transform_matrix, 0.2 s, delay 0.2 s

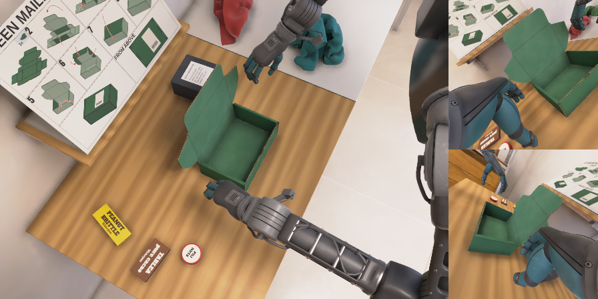R 404 -168 135, 11 9 -99, 66 74 14, 41, tips 15 19 124, 21 75 125, 4 75 125, -13 76 122. L 396 238 135, 12 -6 -99, -90 41 -13, 81, tips 14 1 125, 21 -94 126, 4 -95 126, -12 -95 122. Base. Camera 285 539 1138, 15 -40 -91, -96 -27 -4
right matrix: -0.744 0.660 0.105 0.404 0.668 0.738 0.093 -0.168 -0.016 0.140 -0.990 0.135; gripper: 0.041; thumb: 0.015 0.019 0.124; index: 0.021 0.075 0.125; middle: 0.004 0.075 0.125; ring: -0.013 0.076 0.122
left matrix: -0.419 -0.900 0.118 0.396 -0.908 0.415 -0.062 0.238 0.006 -0.133 -0.991 0.135; gripper: 0.081; thumb: 0.014 0.001 0.125; index: 0.021 -0.094 0.126; middle: 0.004 -0.095 0.126; ring: -0.012 -0.095 0.122
base: 0.000 0.000 0.000

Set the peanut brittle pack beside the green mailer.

right matrix: -0.744 0.660 0.103 0.403 0.668 0.739 0.093 -0.167 -0.015 0.138 -0.990 0.135; gripper: 0.042; middle: 0.004 0.076 0.125
left matrix: -0.420 -0.900 0.117 0.395 -0.907 0.415 -0.063 0.240 0.008 -0.133 -0.991 0.135; thumb: 0.015 0.001 0.125; middle: 0.004 -0.095 0.125
base: 0.019 0.086 -0.181
